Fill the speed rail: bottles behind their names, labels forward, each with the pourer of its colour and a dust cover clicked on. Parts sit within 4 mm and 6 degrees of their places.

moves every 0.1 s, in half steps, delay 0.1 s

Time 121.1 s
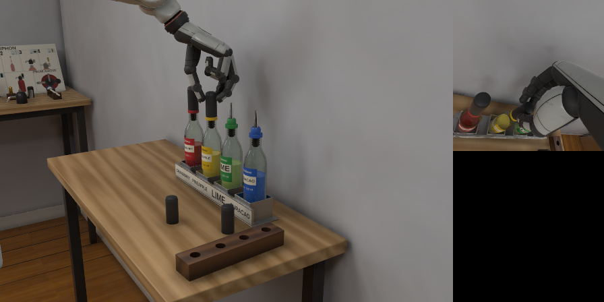C517 R490557563502600501598498520024t522542676i535585678m509588678r486561580l469559572e371487494

R499494499t500489500i499516499m500511500r500498506
R497476497i499515500m500511500r500498505l501497507
R496454496t499495500i499509500m500507500r500498509l501498505
R493434487500506500500
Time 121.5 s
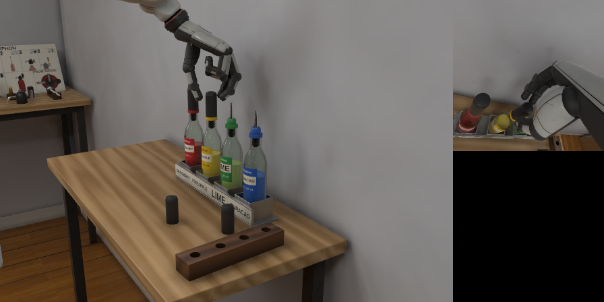C517 R490555563502600501598498520045t522533676i534599678m509599678r486559585l469557575e371487493

R489434472499512501500r500499506l501498504
R478474446499518501500
R467522423500522500500r500500503l501499503
R461552415500524500500l500500502
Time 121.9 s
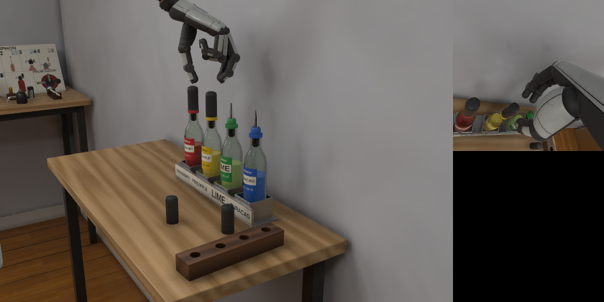C517 R488544556502600500599498512048t521532676i534601678m509601678r486557592l470554582e367485491

R462560419499524501500l500501502
R464566421497526503500
R464568418497528503500l500501501
R464564421499528501500
